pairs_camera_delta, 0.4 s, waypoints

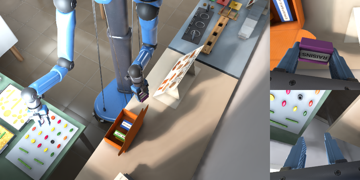R -511 190 1281, 8 75 65, 99 -16 6, 40. L 49 39 1409, 21 64 74, 72 -61 32, 59. Base. Camera 1507, -2 -49 -87

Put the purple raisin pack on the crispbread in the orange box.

R: position x=+0 y=+1 z=+0 rotation rx=+0.0 ry=+0.0 rz=+0.0 | L: position x=-86 y=+71 z=+35 rotation rx=+0.5 ry=-0.3 rz=+1.1 grip=-6 | base forward=+0 left=+0 turn_left=+0.0
